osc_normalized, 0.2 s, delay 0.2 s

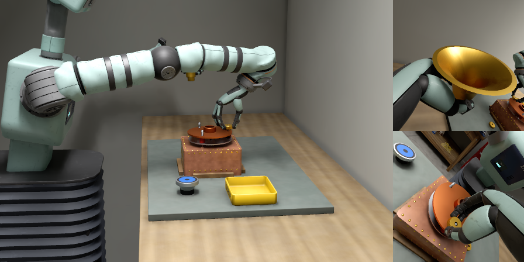R 572 -124 984, 0 0 -100, -100 2 0, 18, tips 14 25 104, 19 54 105, 5 56 104. L 499 303 1078, 0 -95 -31, -100 0 0, 28, tips 13 -18 104, 20 -58 105, 6 -59 105. Base. Camera 349 -1661 1363, 8 97 -25, 100 -9 -1

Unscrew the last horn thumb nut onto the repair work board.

[-0.006, 0.001, 0.003, 0.000, 0.003, 0.691, 0.94, 0.000, 0.000, 0.000, 0.000, 0.000, 0.000, 0.000, 0.000, 0.000, 0.001, 0.003, -0.001, 0.000, 0.000, 0.000, 0.68, 0.000, 0.000, 0.000, 0.000, 0.000, 0.000, 0.000, 0.000, 0.000, 0.000, 0.000, 0.000]
